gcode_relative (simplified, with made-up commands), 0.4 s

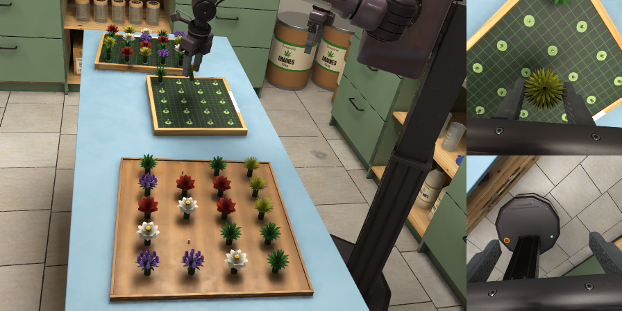R 308 -156 205, 0 0 -100, 0 -100 0, 110. L 608 133 120, 11 -1 -99, -12 -99 0, 45. Base. Camera -7 1368 780, 27 -77 -57, -90 -42 14

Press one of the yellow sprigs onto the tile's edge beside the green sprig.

T1 G91 G1 X-0.1 Y-0.5 Z0.0
T2 G91 G1 X51.3 Y-52.1 Z0.0 A-1.6 B-12.5 C-4.2 S35.2
